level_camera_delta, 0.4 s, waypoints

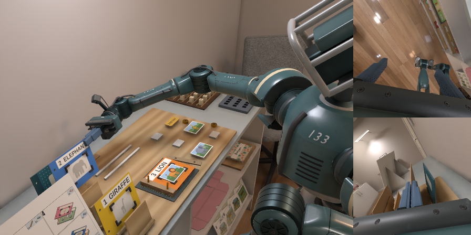R -265 661 1000, -43 10 -90, -83 34 44, 1. L 141 562 376, 0 100 0, -28 0 96, 110. Base. Camera 827, 1 49 87, 100 -2 0

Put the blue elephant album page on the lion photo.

R576490620498495482499 L500500501 B500500500
